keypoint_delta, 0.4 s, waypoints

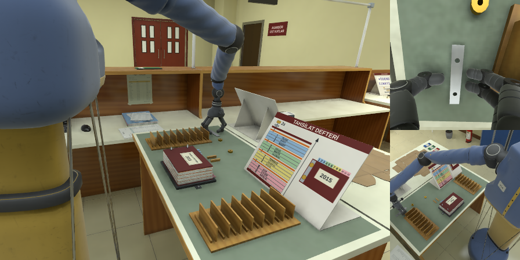R 136 529 1474, -5 100 -2, -90 -5 -43, 42, tips 0 -33 159, 15 32 160, -15 32 160. Base. Camera 1333, 1 33 94, 100 -3 0

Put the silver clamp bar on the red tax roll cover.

R500500500491500496509501504t500506500i500495500m500495500 B500500500
